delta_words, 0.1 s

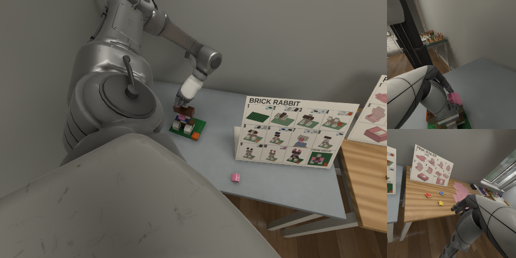R 656 411 -78, 0 100 0, 83 0 56, 104, tips 9 -10 133, 25 112 135, 7 113 135, -11 113 131. L -71 595 564, -38 91 17, 40 0 92, 15, tips 15 -29 134, 16 -70 135, 7 -49 67, -11 -46 60. Base. Head 55 55. Camera 766, 0 82 57, 100 0 0

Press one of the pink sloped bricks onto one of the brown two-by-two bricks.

R right 0 tipaway 0 L down 1 away 2 tipaway 0 close 15t502475493i504524491m500501500r500500500 B500500500
